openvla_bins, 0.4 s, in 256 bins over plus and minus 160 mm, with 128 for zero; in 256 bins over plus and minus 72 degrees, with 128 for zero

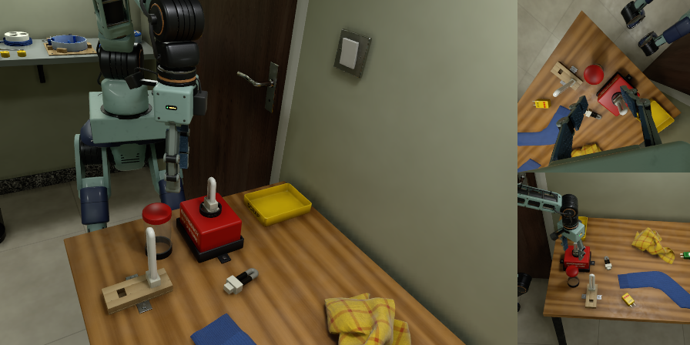R -159 -3 721, -11 84 53, 1 -53 85, 76. Camera 597, 11 -84 -53

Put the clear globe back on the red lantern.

98 157 131 131 102 112 140
